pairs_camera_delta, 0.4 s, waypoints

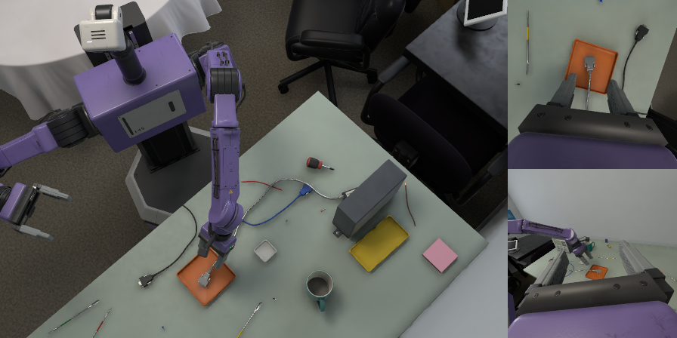R -486 117 1291, 95 29 -9, -30 88 -36, 94. L -125 255 1529, -25 66 71, -76 -59 28, 58. Base. Camera 1632, -5 -37 -93

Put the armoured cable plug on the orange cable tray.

R: position x=+0 y=+0 z=+0 | L: position x=+2 y=-3 z=-2 rotation rx=+0.3 ry=+0.0 rz=+0.0 | base forward=+0 left=+0 turn_left=+0.0
